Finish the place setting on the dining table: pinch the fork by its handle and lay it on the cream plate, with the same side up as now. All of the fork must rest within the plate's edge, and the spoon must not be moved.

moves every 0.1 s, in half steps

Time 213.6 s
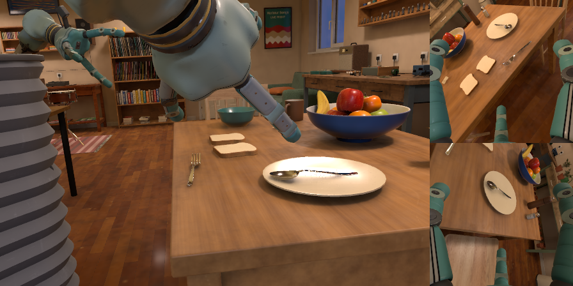C513 R502502343533542585592467481142t500418647i571541647m429541647e492420333 L424487469582542460457497410142t500582647i571459647m429459647e323508500

R498496500t500501500i499500500m501500500 L496498500
R503492512498498500500t500509500i492496500m508496500
R511482535496496500500t500512500i490494500m510494500
R517476566494492498500t500511500i491494500m509494500 L498498500
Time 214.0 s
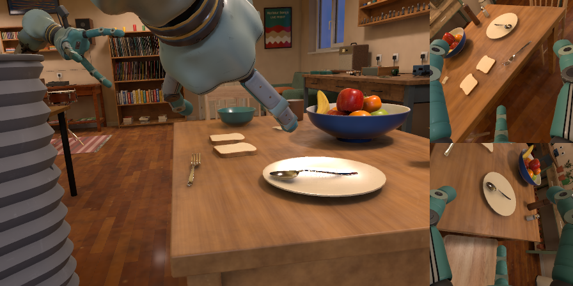C513 R504501345532543585593467482131t500426647i563537647m436537647e493419336 L424487469582542460457497410142t500582647i571459647m429459647e323508500

R518474592490490497500t500508499i491495499m509495499
R511482609488486497500t500506500i491495500m509495500
R500494620488486499500t500505500i491495500m509495500
R488512621488484499500t500506500i490494500m510494500
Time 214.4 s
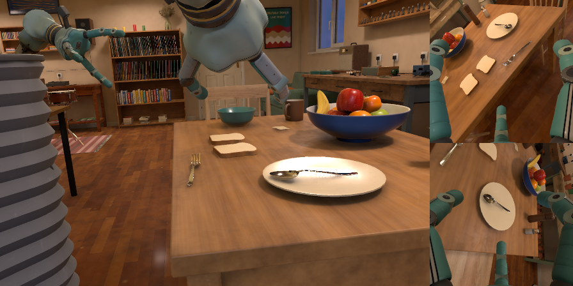C513 R506498367525549584593464493106t500436647i552530647m448530647e493414357 L424487469581542460457497410142t500582647i571459647m429459647e323508500

R476524618488484499500t500507500i490494500m510494500
R467536612486484497500t500508500i490494500m510494500
R459544607486484497500t500508500i490494500m510494500
R453554602486484497500t500508500i496498500m504498500
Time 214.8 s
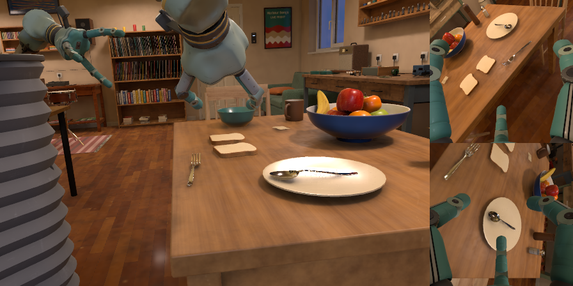C513 R500506387518555581593463505081t500446647i540523647m460523647e492418380 L424487469581542460457497410142t500582647i571459647m429459647e323508500

R450558598486482499500t500508500i496497500m504497500
R446562594486482499500t500508500i497498500m503498500
R444564590486484499500t500502500i495497499m505497499
R443566586486484497500t500511498i483490496m517490496e446560618
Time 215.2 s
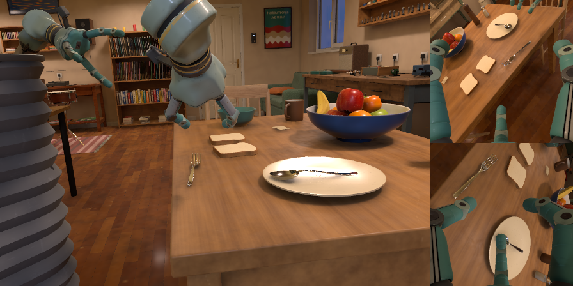C513 R491518405510562578591463518069t500454647i535520646m465520646e486428403 L424487469581542460457497410142t500582647i571459647m429459647e323508500

R441568583486484497500t500502500i497499500m503499500
R439570579486484497500t500512498i491495498m509495498e413582625
R440570573488486499500t500499501i508505502m492505502e388606635
R445562564490488499500e384604617
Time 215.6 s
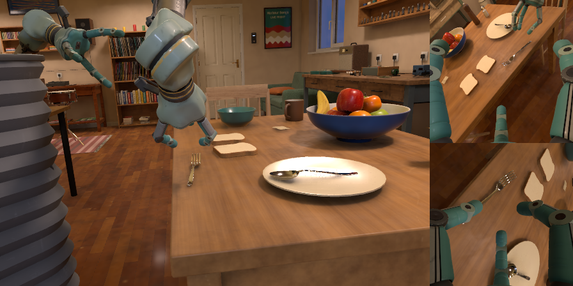C513 R480531419503569573588464530057t500461646i530518646m470518646e472442425 L424487469582542460457497410142t500582647i571459647m429459647e323508500

R453550552492490499500e397582586
R469532534i504502500m496502500e434548547
R485516515
hold
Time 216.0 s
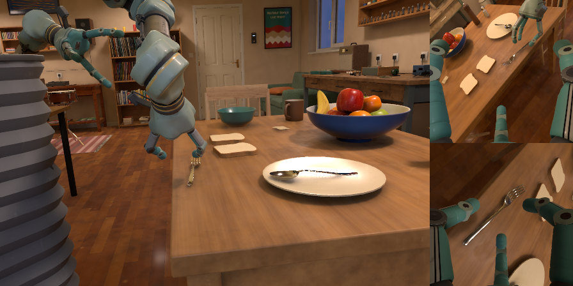C513 R475537425501571571587465534067t500458647i536521647m464521647e458453436 L423487469582542460457497410142t500582647i571459647m429459647e323508500

hold
hold
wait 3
R501496494
hold
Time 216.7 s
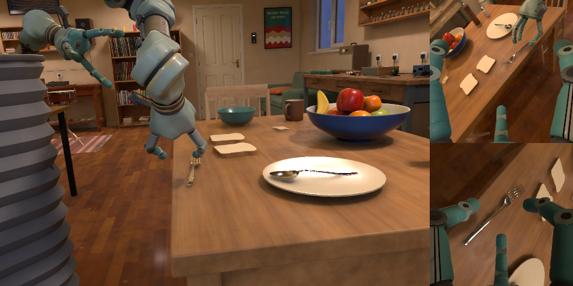C513 R475537425501571571587465534068t500458647i536521647m464521647e458453436 L424487469582542460457497410142t500582647i571459647m429459647e323508500

R500496496
hold
hold
R503502508t500505500i496498500m504498500
R508508519t500512500i490494500m510494500
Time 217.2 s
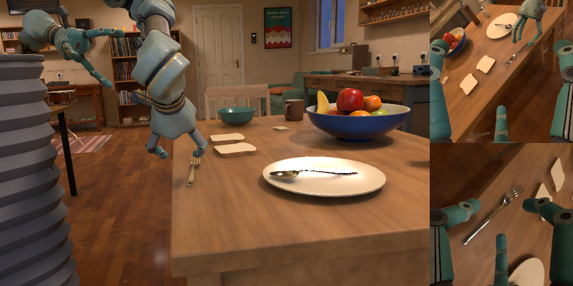C513 R475537426501571571587465534064t500461647i535520647m465520647e458452436 L424487469582542460457497410142t500582647i571459647m429459647e323508500

R513518531t500512500i490494500m510494500
R519524538500502498500t500513500i489494500m511494500
R519532540t500511500i489494500m511494500
R517536538500504500500t500506500i495497500m505497500
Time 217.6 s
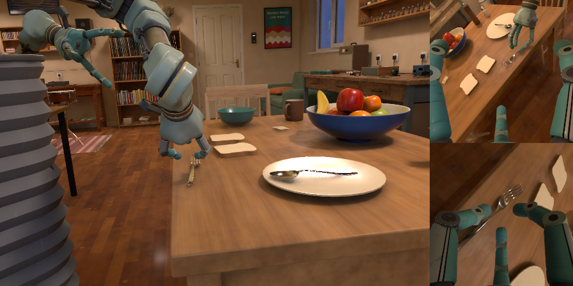C513 R479542433502571571587465534033t500477647i522513647m478513647e452458439 L424487469582542460457497410142t500582647i571459647m429459647e323508500

R512540529t500504500i495497500m505497500
R508538521t500504499i496498499m504498499
R505532510t500508497i491495496m509495496
R504524504t500500499i499499500m501499500
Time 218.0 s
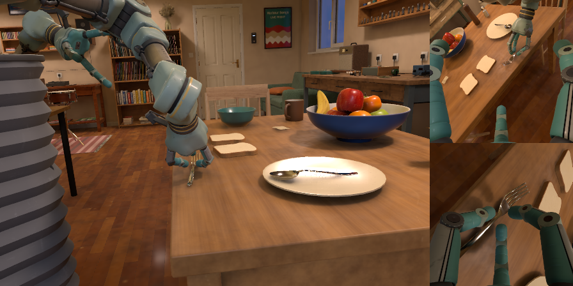C513 R480549437502571571588465533022t500482646i517510646m483510646e448465441 L424487469582542460457497410142t500582647i571459647m429459647e323508500

R504516502t500497501
R502512500
R500506500
R500502498
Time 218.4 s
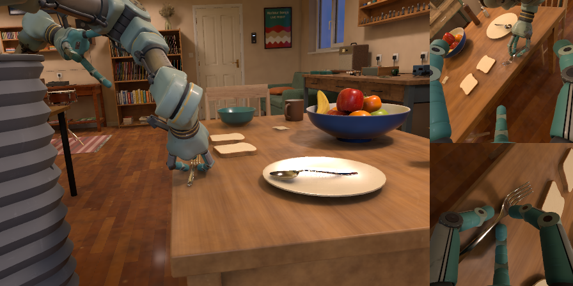C513 R481551437502571571588465533024t500480646i518510646m482510646e447467441 L423487469582542460457497410142t500582647i571459647m429459647e323508500

hold
hold
Rt500503501i496498500m504498500
hold
Rt500504501i496498500m504498500
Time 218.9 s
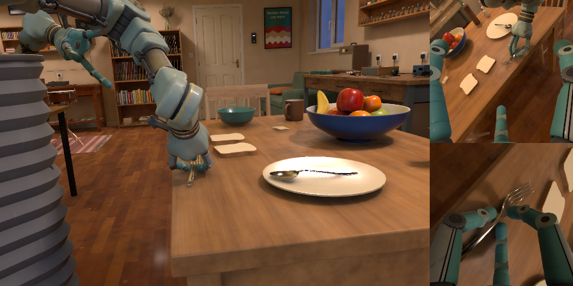C513 R481552438502571571588465533017t500484646i515508647m485509647e447467441 L423487469582542460457497410142t500582647i571459647m429459647e323508500

Rt500504500i495498500m504497500
Rt500504500i496498500m504498500
Rt500505500i496497500m504497500
Rt500504500i495497500m505497500
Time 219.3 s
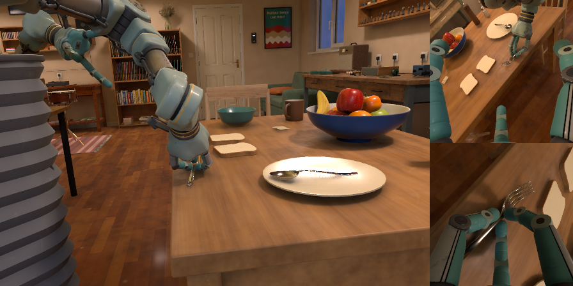C513 R481552438502571571588465533008t500489647i510506647m489506647e447468441 L424487469582542460457497410142t500582647i571459647m429459647e323508500

Rm505497500
Rt500499500i495497500m500500499
Rt500502499i498499499m503498498
Rt500505497i496498497m506496496
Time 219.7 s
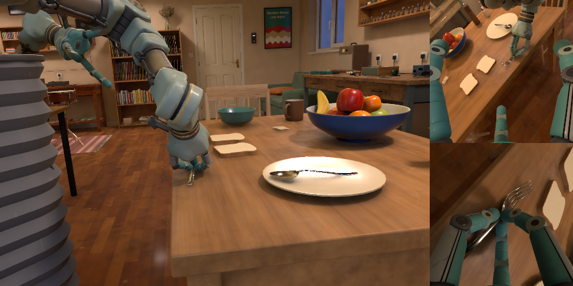C513 R481552438502571571588465533004t500489647i506504647m490506647e447467441 L424487469582542460457497410142t500582647i571459647m429459647e323508500

Rt500505498m506496497
hold
R498500496i499499500
Rm505495498
hold
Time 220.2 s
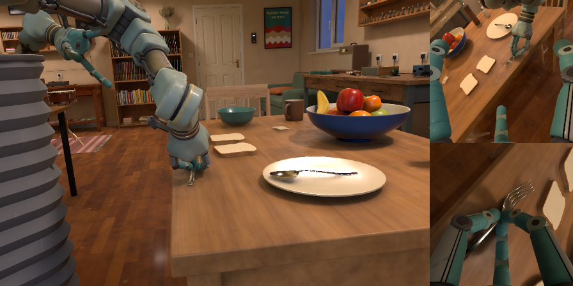C513 R481552437502571571588465532002t500490647i505503646m491506647e447468441 L424487469582542460457497410142t500582647i571459647m429459647e323508500

R500500498
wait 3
R500492498
R500484498
R500472498
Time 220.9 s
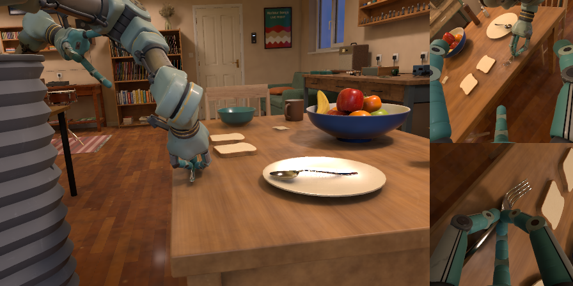C513 R481551437502571571588465532002t500490647i505503646m491506648e447467441 L424487469582542460457497410142t500582647i571459647m429459647e323508500

R502460496e504466502
R506448495i500500499m504494497e506454502
R513440491i498499499e510446501
R515440491e512450497
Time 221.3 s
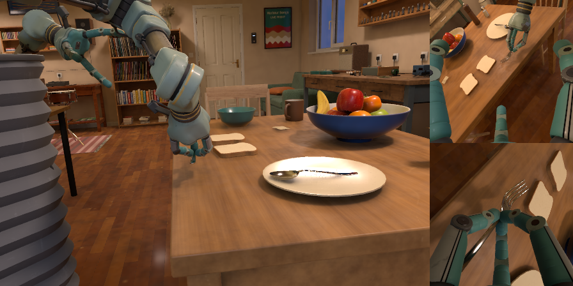C513 R482543437502571571588465532002t500490647i505503645m491506648e448459441 L424487469582542460457497410142t500582647i571459647m429459647e323508500

R517448491
R511468493
R506484495
hold
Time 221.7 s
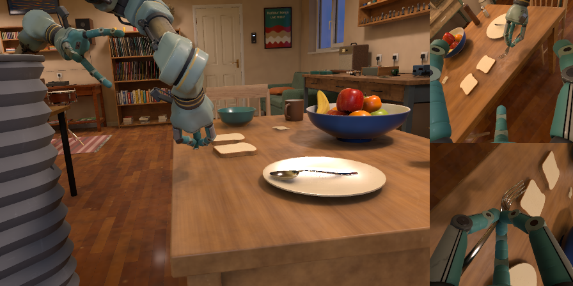C513 R484537436502571571588465533001t500490647i504502645m491506648e450453440 L424487469582542460457497410142t500582647i571459647m429459647e323508500

hold
hold
R515490489502508500500
R534484479502518502500
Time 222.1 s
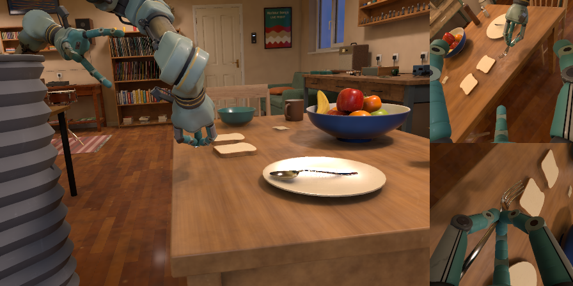C513 R486536435504571571589465530001t500490647i504502645m491506648e451453440 L424487469582542460457497410142t500582647i571459647m429459647e323508500

R555478468502530504500
R565478461503538506500
R570480458503542506500
R570484458503544508500e525506486
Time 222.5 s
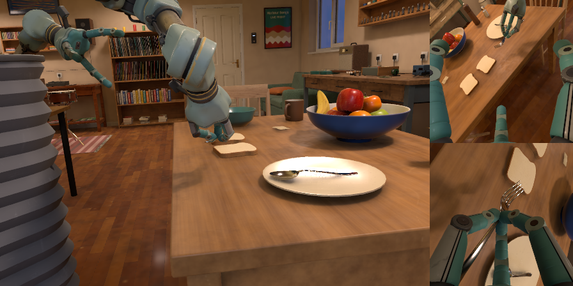C513 R498533429517570569594468508001t500490647i504502645m491506648e456453437 L424487469582542460457497410142t500582647i571459647m429459647e323508500

R570486460503544506500e521508488
R567486461503544506500e519506488
R567488461503544506500
R565492461503542506500
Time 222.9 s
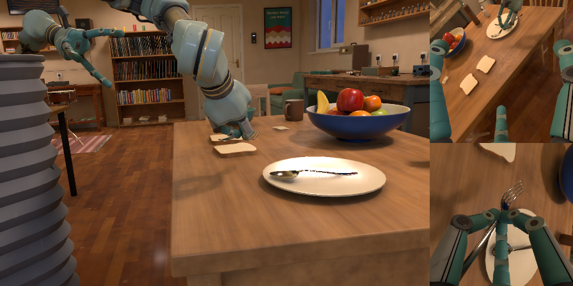C513 R511531422533570564594473481001t500490647i504502645m491506648e460453435 L424487469582542460457497410142t500582647i571459647m429459647e323508500

R565494461503542506500
R565494461503544506500
R567494463503544506500i501500500
R567496463503544506500
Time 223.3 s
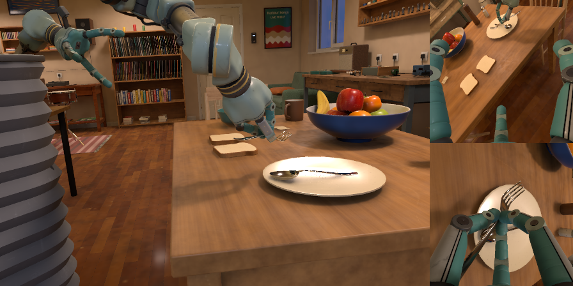C513 R522530416544570556588477459001t500490647i504502645m491506648e462455433 L424487469582542460457497410142t500582647i571459647m429459647e323508500

R567498463503544508500
R567500461503544508500i499500499
R570502460503544506500e519498488
R570506460503544506500
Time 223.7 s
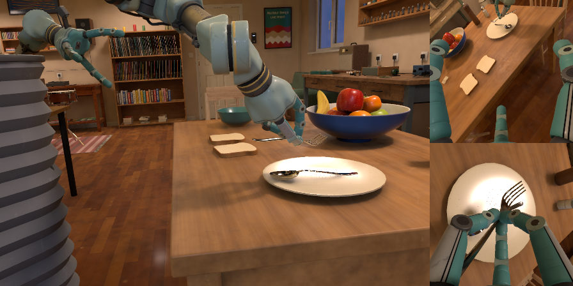C513 R537531408556571543573483434001t500490647i504502644m491506648e465456431 L424487469582542460457497410142t500582647i571459647m429459647e323508500

R571510462503542506500
R569512462503540506500
R561514467502536504500
R549514472502530504500
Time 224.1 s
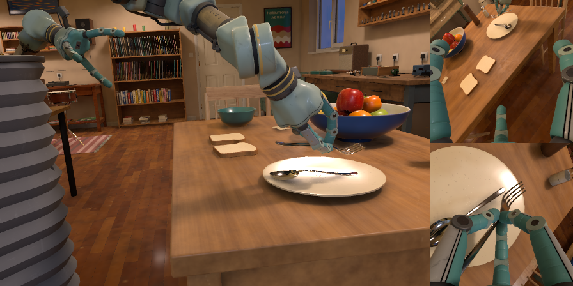C513 R549534401562573530555487418001t500490647i504502644m491506648e470456428 L424487469582542460457497410142t500582647i571459647m429459647e323508500

R527510484
R511502491
R500498498500502500500
hold
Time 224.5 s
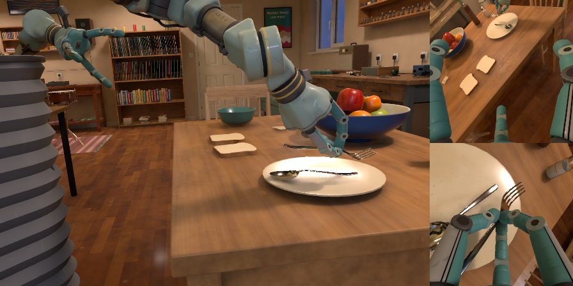C513 R552535400562574527551488415001t500490647i504502644m491506648e471457426 L424487469582542460457497410142t500582647i571459647m429459647e323508500

hold
R496510500500502500500
R496526498500504500500
R496538498500506500500
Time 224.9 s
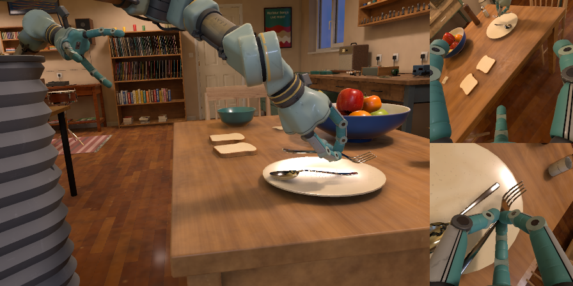C513 R552538400563574525550488414001t500490647i504502644m491506648e471459427 L424487469582542460457497410142t500582647i571459647m429459647e323508500

R498540498500508500500
R498538498
R496534498
R498526498
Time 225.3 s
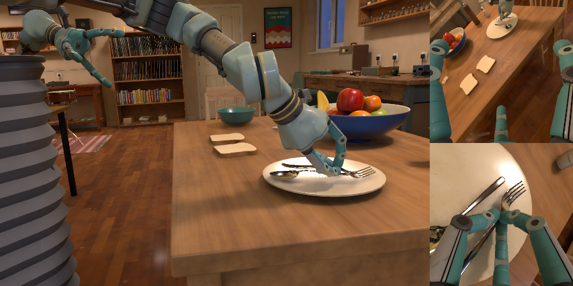C513 R552545400563574523547487413001t500490647i504502644m491506648e470465427 L424487469582542460457497410142t500582647i571459647m429459647e323508500

R496520498
R498512498
R498506500t500503499m503496498
Rt500501499m501499499
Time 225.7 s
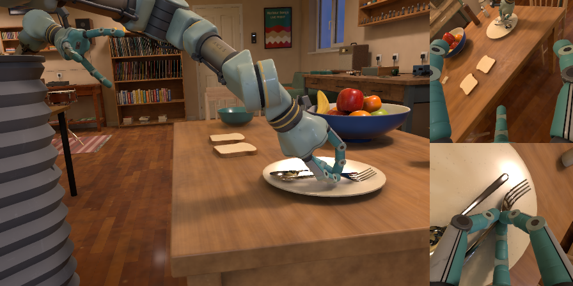C513 R552548400563574523547487413001t500489647i504502644m491506648e470468426 L424487469582542460457497410142t500582647i571459647m429459647e323508500

R498496498t500499500i501500500m499500500
Rt500498500i502501500m498501500
Rt500497500i503502500m497501500
Rt500496500i505503501m496502500
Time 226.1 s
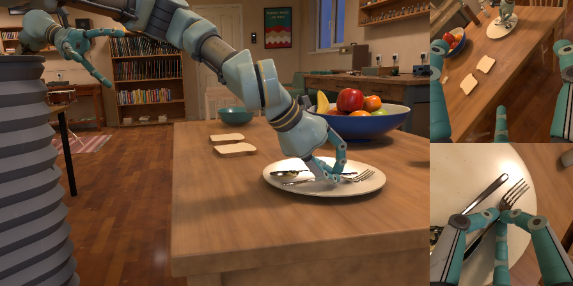C513 R552548399563574523547487413007t500486647i506503644m488507648e470468426 L424487469582542460457497410142t500582647i571459647m429459647e323508500

Ri507504501m496502499
Ri507504502
Rt500499499m499501499
Ri503502501
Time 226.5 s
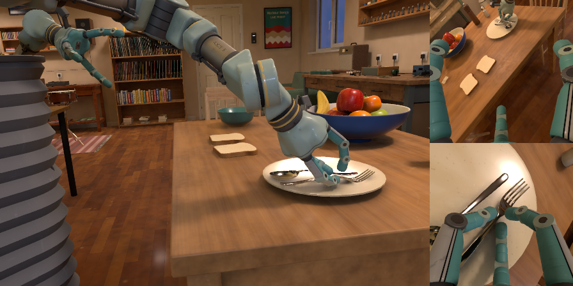C513 R552548399563574523547487413016t500484647i513507646m486508647e470468426 L424487469582542460457497410142t500582647i571459647m429459647e323508500

R498496500
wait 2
R496484498
R492468497
R486446495500498498500
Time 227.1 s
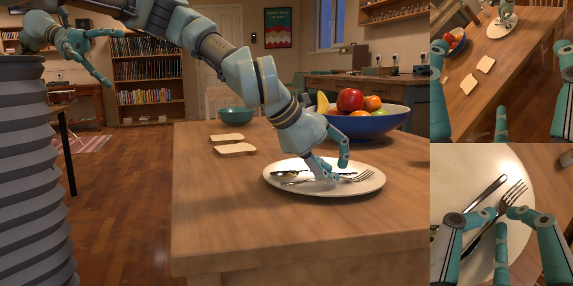C513 R551546399563574523547487413017t500483646i514508646m486509647e470466427 L424487469582542460457497410142t500582647i571459647m429459647e323508500

R479430492498496496500
R463418485493490491500
R450412480487486487500t500495500i504503500m496502500
R436416475483482483500t500487500i512507500m489506500e464468527
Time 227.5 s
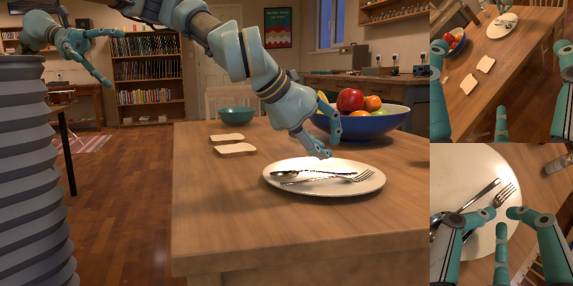C513 R547534398565572524550484415017t500483646i514508646m486509647e466458431 L424487469582542460457497410142t500582647i571459647m429459647e323508500

R428422472484480481500t500482500i516509500m484509500
R424432472483478483500
R426444472485480485500
R436456475489484487500
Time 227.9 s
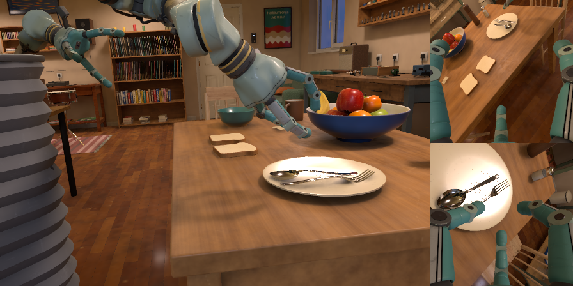C513 R532519393570567525558467425053t500465646i529517646m470517647e460455435 L424487469582542460457497410142t500582647i571459647m429459647e323508500

R448466478491488489500
R467480485
hold
hold
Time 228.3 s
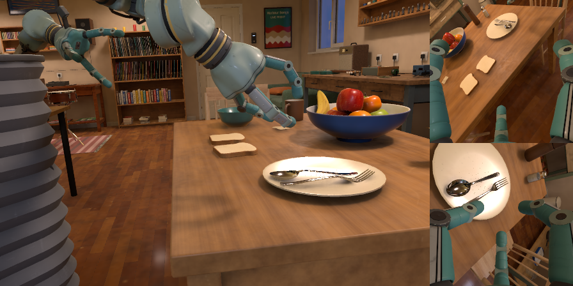C513 R525515390572564526560461430055t500464646i530518646m469518647e458455436 L424487469582542460457497410142t500582647i571459647m429459647e323508500

hold
hold
hold
R500498496
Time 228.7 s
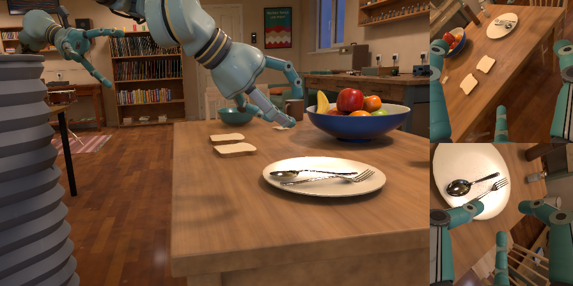C513 R526515390572564526560461430055t500464646i530518646m469518647e459455436 L424487469582542460457497410142t500582647i571459647m429459647e323508500

hold
hold
hold
hold
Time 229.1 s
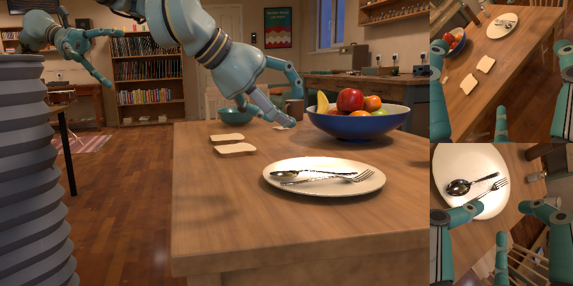C513 R526515390572564526560462430055t500464646i530518646m469518647e459455436 L424487469582542460457497410142t500582647i571459647m429459647e323508500

done
